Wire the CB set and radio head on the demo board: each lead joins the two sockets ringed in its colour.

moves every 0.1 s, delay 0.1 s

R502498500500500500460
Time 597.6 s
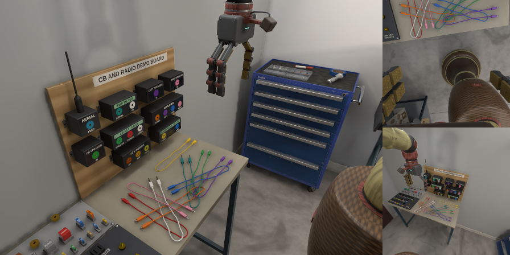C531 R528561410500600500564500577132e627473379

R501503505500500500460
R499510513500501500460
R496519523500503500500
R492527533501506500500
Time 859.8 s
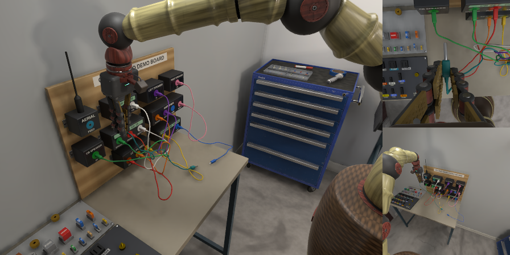C531 R444596411490599507555500584012e556515389

R467503513
R478500514
R487499511
R495498507
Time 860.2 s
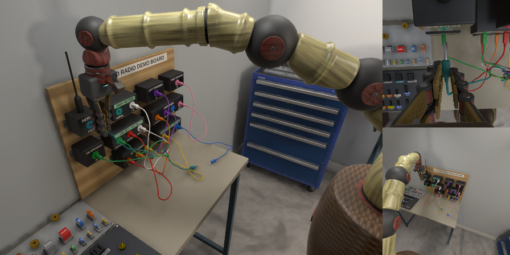C531 R433597416489599507555500583012e546530392

hold
hold
hold
R502500500
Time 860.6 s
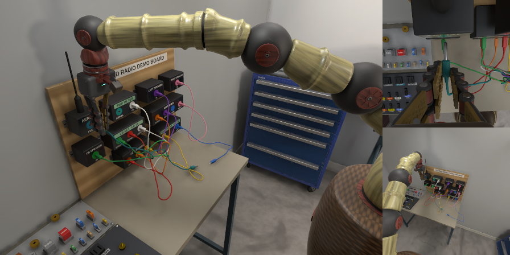C531 R432597417488599507555500583012e545531393

R499500502501499500500
R496500504
R495499505
R497499504e481554506
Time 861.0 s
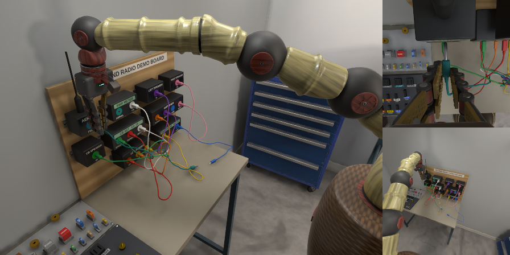C531 R430598418489599508555499584012e543536393

R500499503e483554505
hold
hold
hold
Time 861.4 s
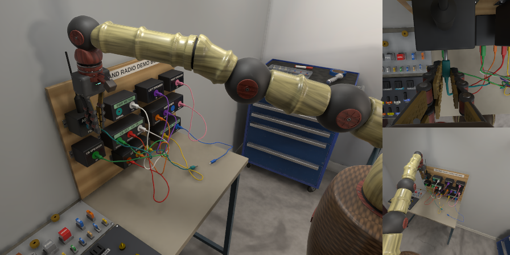C531 R428598419489599508555499583012e537551395

hold
hold
hold
hold
R506499499499499501500e496518502
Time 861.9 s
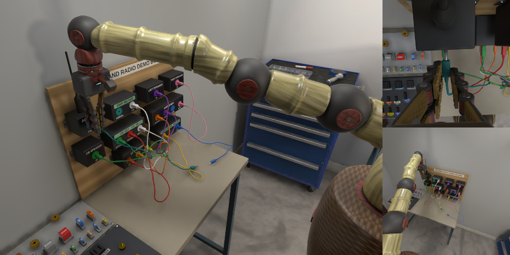C531 R428598419489599508555499584012e537551395

R506500500e495522502
Re497516502
R506500500
hold
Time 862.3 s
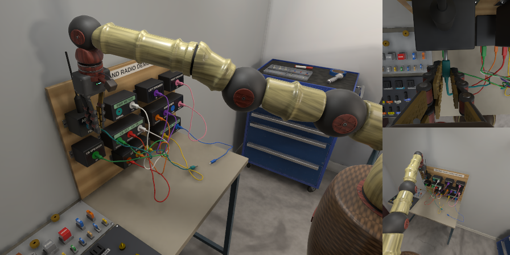C531 R428598420489599507555500584012e536556395

hold
hold
R506500500e500506500
Re500505501
hold
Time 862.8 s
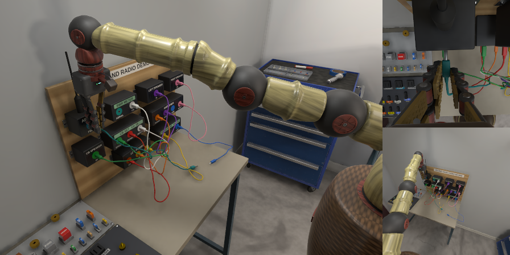C531 R428598420489599507554500584012e536558395

hold
hold
R505500501
hold
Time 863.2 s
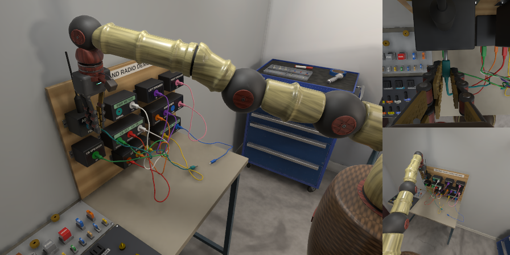C531 R428597420488599507554500584012e536556396

hold
hold
Re498514499
R508500499e496525499 B502500500
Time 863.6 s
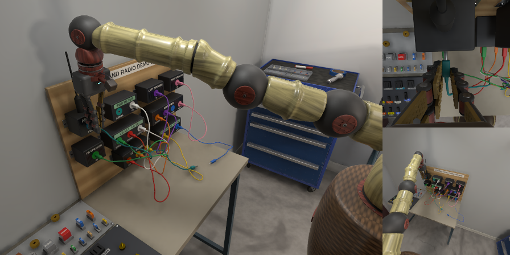C531 R427597420488599507554500584012e536557396

R509500498500500501500e496528500 B504500500
R511500496e497523499 B506500500
R511500496e498515498 B507500500
R511500495e500508498 B508500500
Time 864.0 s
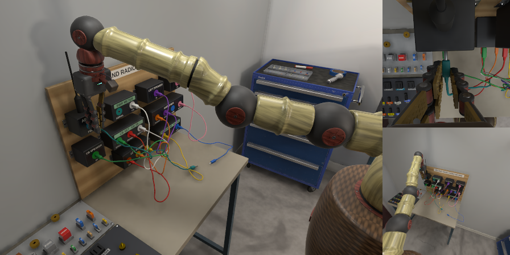C531 R428599420489599507554500584013e532571397

R509494496 B507500500
R508494497 B506500500
R507494497 B505500500
R506494498 B504500500
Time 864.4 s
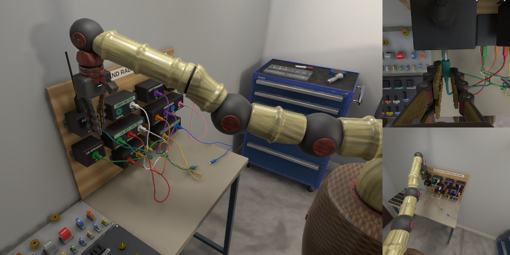C531 R428599420489599507554500584012e530575398

hold
hold
hold
R503498500500500500500
R502498501
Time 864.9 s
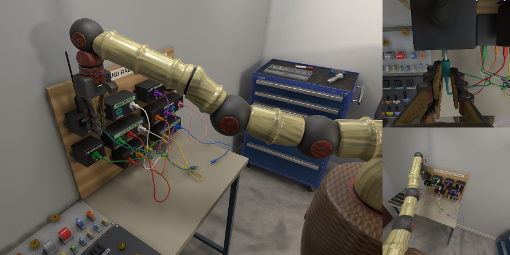C531 R428599420489599507554500584012e530576398

R501498502
R500498503
hold
hold
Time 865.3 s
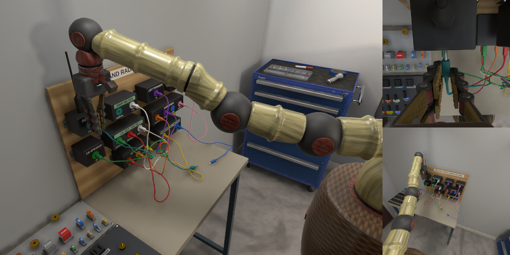C531 R428599420490599507554500584012e530573398

R499498503
R497498504
R497498505
R497498505
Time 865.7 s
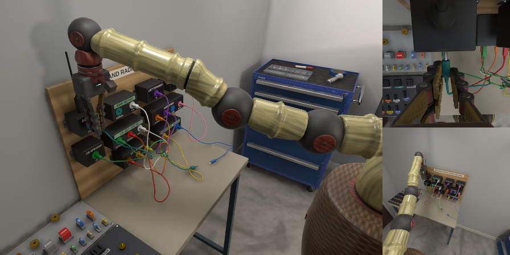C531 R428599420490599506554500584012e530570398

R496498505
R495498505
hold
hold
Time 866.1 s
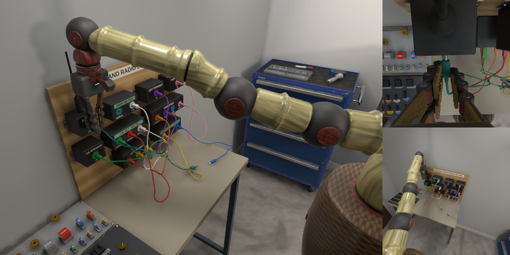C531 R427599421491599506554500584012e531562398

hold
hold
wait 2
Re508463498
Re510453497
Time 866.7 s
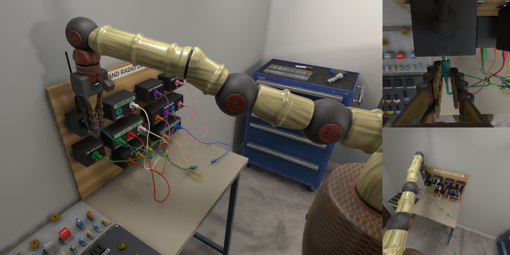C531 R427599421491599506554500584012e531561399

Re508467498
hold
R497498504
Re500501499
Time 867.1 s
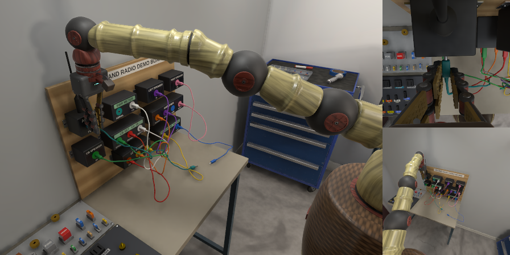C531 R426599421491599506554500584012e534548398

hold
hold
hold
R496498505
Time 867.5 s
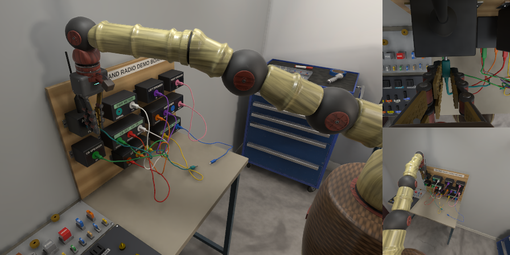C531 R426599421491599506554500584012e534547398

R495498506502500504500
R494499507503500505500
R492499508
R490499509503500506500
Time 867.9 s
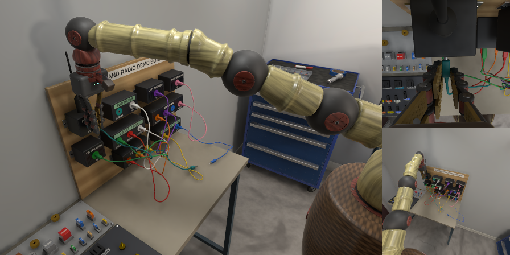C531 R426599421491599506554500584012e534549398

R488499510504500506500
R486499511504500507500
R484499513505500507500
R482499514505500508500
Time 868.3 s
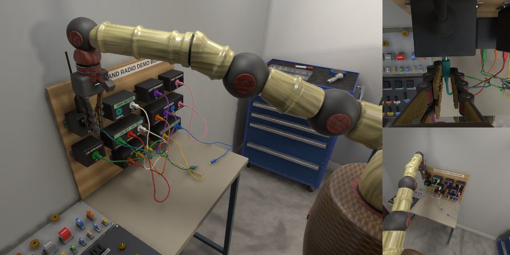C531 R426599421489599507554500584012e534549398

R480499515505500508500
R479499516505500508500
R478499517505500508500
R477499517
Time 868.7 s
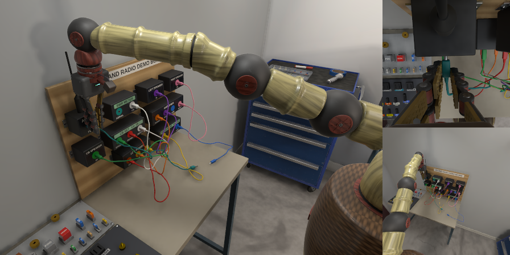C531 R426599421488599508554500584012e533550398

hold
hold
hold
R481499514503500506500
R485499512503500505500
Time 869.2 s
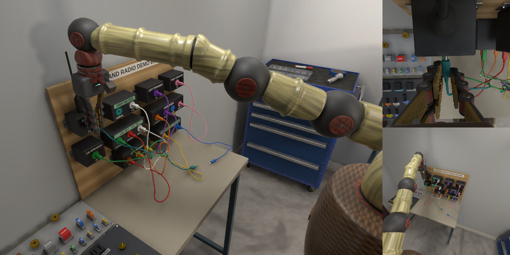C531 R426599421488599508554500584012e533552398

R493499506501500502500
R502498501499500499500
R506498498499500498500
R509498497499500498500
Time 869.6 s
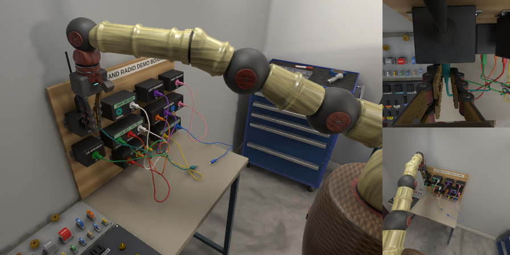C531 R424599422488599507554500584012e534546398

hold
R510499497
hold
hold
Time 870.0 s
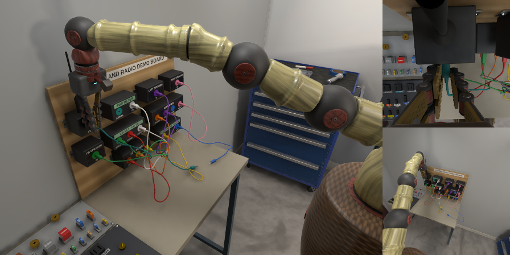C531 R424599422489599507554500584012e536541397

R510499496499500499510
R510499496499500499507
hold
hold
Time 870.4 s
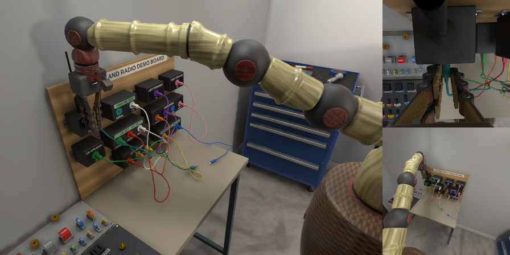C531 R424599422489599507554500584012e536541397

hold
hold
hold
hold
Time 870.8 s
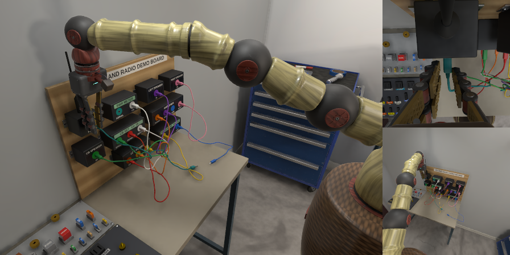C531 R425598421490599507554500584019e536542397

hold
hold
hold
hold
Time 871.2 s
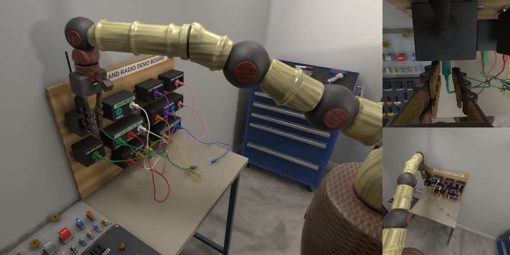C531 R425599421490599506554500584019e536542397

hold
R508489499500500500504
R512478499
R521465500
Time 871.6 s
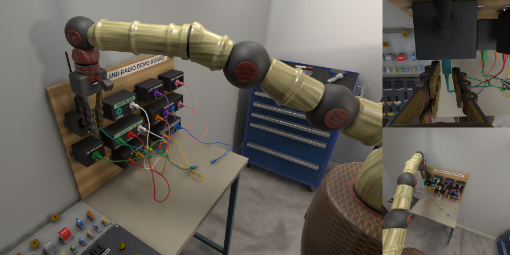C531 R425596421490599506554500584019e536541397

R532462503
R541470507500502501500
R544486509499503501500
R544499510499505500500
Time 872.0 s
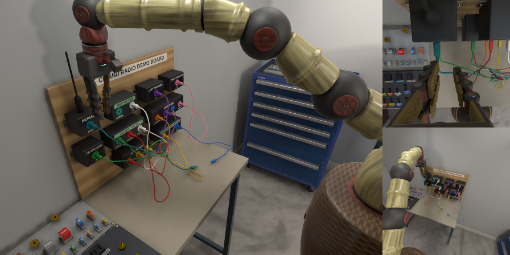C531 R438584423489599507555500583023e551514397

R547508512497511500500
R554518513495519501500
R559526515494525501500
R559530515493529501500
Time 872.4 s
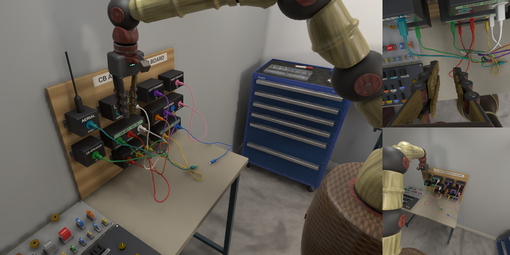C531 R457590428489599504570505571023e568497398

R555533515492530501500
R552537516492531501500
R549540516492530500500
R547542516492530500500
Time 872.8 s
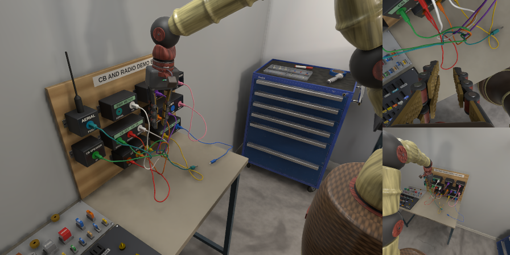C531 R479605434487599498593513534023e578490402

R545543517492530499500
R544545518492531499500
R540546520492531499500
R538548521492530499500
